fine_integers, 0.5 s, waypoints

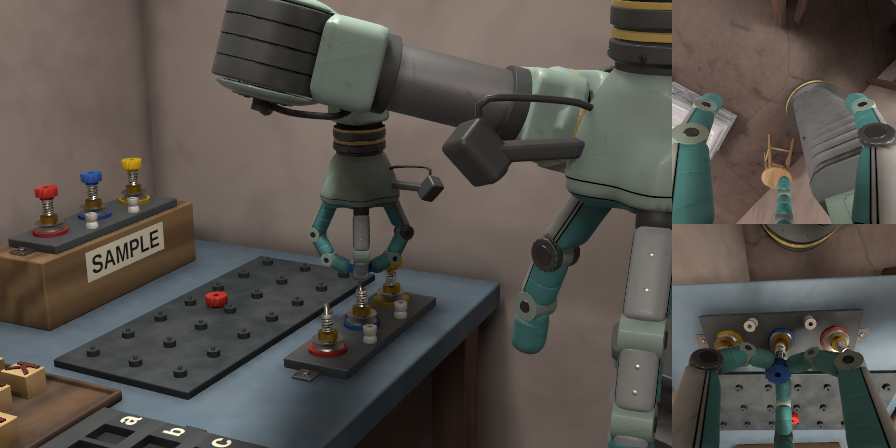R 141 -550 76, 0 0 -100, 99 -10 0, 20, tips 0 -20 131, 9 7 131, -19 11 132. L 444 86 258, 0 0 -100, 0 -100 0, 142, tips 0 82 147, 71 -41 147, -71 -41 147. Base. Camera 826 362 468, -56 -78 -28, -81 59 -2
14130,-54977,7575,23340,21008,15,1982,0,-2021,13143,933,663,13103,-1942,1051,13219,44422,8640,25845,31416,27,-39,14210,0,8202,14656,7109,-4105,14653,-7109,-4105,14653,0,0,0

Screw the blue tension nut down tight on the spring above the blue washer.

14269,-54780,6568,22964,21428,8,448,0,-965,12494,62,679,12672,-42,-249,11619,44431,8625,25842,31404,28,-41,14210,0,8202,14656,7109,-4105,14653,-7109,-4105,14653,11,5,2
